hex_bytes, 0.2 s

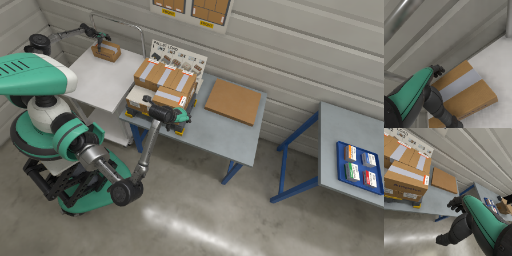R 10 794 495, 0 100 -1, 70 1 71, 80, tips 15 -1 125, 21 94 126, 4 94 125, -12 95 122, -27 96 107. L -566 1073 1340, 1 100 0, -32 0 -95, 96, tips 15 26 115, 21 -120 115, 4 -120 117, -13 -120 113, -28 -111 97. Base. Camera 1160, 9 85 51, 99 -11 0

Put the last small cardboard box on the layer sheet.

8008008008008008002AA8008008008008008008008008008008008008008008007FF7FD87981E7FC7E60008007EC8037FF81180F80082280D80182280D808848831800800800
